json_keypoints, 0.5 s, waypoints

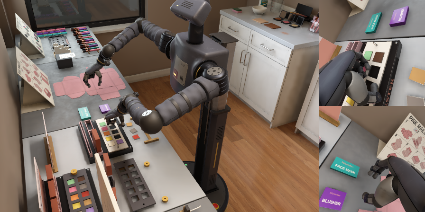R 471 -399 163, 0 0 -100, 98 -18 0, 42, tips 15 18 124, 23 75 126, 6 75 126, -10 41 66, -21 39 59. L 434 -110 51, 0 1 -100, -69 72 1, 21, tips 17 -22 107, 17 -72 107, 6 -44 74, -10 -40 66, -22 -40 59. Base. Camera 726 1104 1019, -34 -75 -56, -91 41 1
{"right": {"points": [470.8, -400.0, 282.7, 440.2, -394.0, 162.7, 501.4, -405.0, 162.7], "thumb": [14.5, 17.9, 124.2], "index": [23.4, 75.0, 125.7], "middle": [6.3, 75.1, 125.7], "ring": [-9.7, 40.5, 65.8], "little": [-21.5, 39.0, 59.4]}, "left": {"points": [434.2, -111.1, 171.4, 419.7, -95.2, 51.6, 448.0, -124.5, 51.2], "thumb": [17.1, -22.0, 106.5], "index": [16.7, -71.6, 107.2], "middle": [6.4, -43.9, 73.9], "ring": [-9.8, -40.4, 66.0], "little": [-22.0, -39.8, 58.9]}, "base": [0.0, 0.0, 0.000]}

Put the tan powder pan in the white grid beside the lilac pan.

{"right": {"points": [470.9, -400.0, 282.6, 440.3, -394.0, 162.6, 501.5, -405.0, 162.6], "thumb": [14.6, 17.7, 124.2], "index": [23.4, 75.5, 125.6], "ring": [-9.7, 40.6, 65.9], "little": [-21.3, 38.9, 59.4]}, "left": {"points": [393.7, -132.3, 164.1, 388.9, -110.8, 44.4, 397.4, -150.8, 43.9], "thumb": [17.0, -22.6, 106.6], "index": [16.5, -71.5, 107.2], "middle": [6.4, -43.9, 73.4], "ring": [-9.8, -40.2, 65.4], "little": [-21.0, -38.9, 59.5]}}
